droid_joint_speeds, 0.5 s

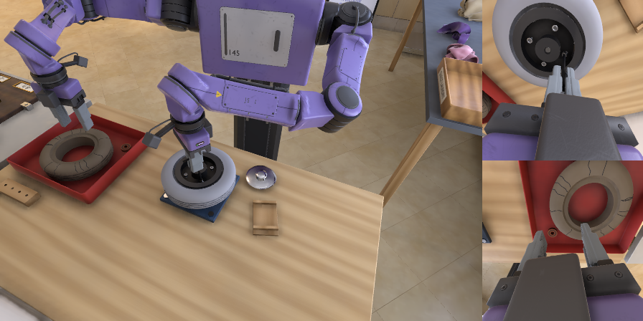R joints 126 86 58 112 -49 -114 62, 430 -420 171, 0 0 -100, 0 -100 0, 56. L joints 73 1 111 79 -61 -135 -104, 480 -74 148, 0 0 -100, 72 70 0, 8. Torso joints 713. Base. Camera 888 120 637, -67 -13 -73, -21 98 2

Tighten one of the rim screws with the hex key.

[0.00, 0.00, 0.00, 0.00, 0.00, 0.00, 0.00, 0.40, 0.00, 0.01, 0.00, 0.01, 0.01, 0.00, 0.00, 1.00, 0.000, 0.000, 0.000, 0.000]
